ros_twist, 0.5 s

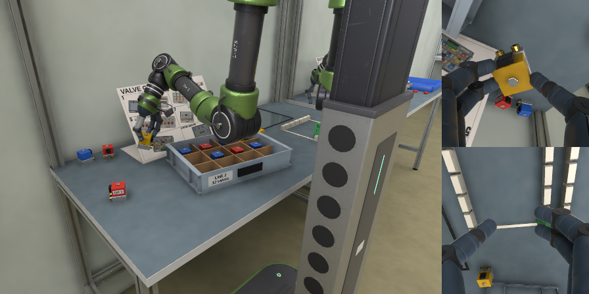R 287 -513 151, 0 0 -100, -100 0 0, 44, tips 0 -31 146, 12 30 147, -12 30 147. L 480 279 142, 25 7 -97, -35 94 -2, 35, tips 0 24 145, 12 -30 146, -12 -25 146. Base. Camera -367 733 512, 66 -63 -41, -69 -73 1

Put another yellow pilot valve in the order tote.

right_twist: {linear: {x: 0.000, y: 0.000, z: 0.000}, angular: {x: 0.00, y: 0.00, z: 0.00}}
right_gripper: {position: 0.043}
right_thumb: {thumb_x: 0.000, thumb_y: 0.000, thumb_z: 0.000}
right_index: {index_x: 0.000, index_y: 0.000, index_z: 0.000}
right_middle: {middle_x: 0.000, middle_y: 0.000, middle_z: 0.000}
left_twist: {linear: {x: -0.171, y: -0.156, z: 0.012}, angular: {x: 0.10, y: 0.42, z: -1.26}}
left_gripper: {position: 0.020}
left_thumb: {thumb_x: 0.000, thumb_y: 0.000, thumb_z: 0.000}
left_index: {index_x: 0.000, index_y: 0.000, index_z: 0.000}
left_middle: {middle_x: 0.000, middle_y: 0.000, middle_z: 0.000}
cmd_vel: {linear: {x: 0.000, y: 0.000}, angular: {z: 0.000}}
